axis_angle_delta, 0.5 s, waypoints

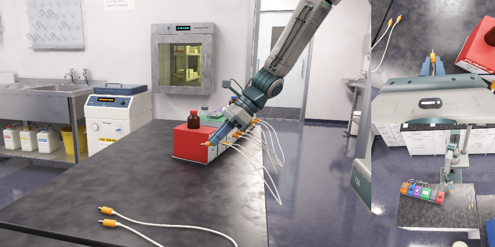R 556 -69 969, 63 23 -74, 31 -95 -3, 12. Base. Camera 450 669 1203, 24 -94 -24, -97 -25 1

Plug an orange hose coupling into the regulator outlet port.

position: -9.1 -17.4 -0.1; rotation: -0.02 -0.12 -0.99 13.3; gripper: 0.0
base: 0.0 0.0 0.0
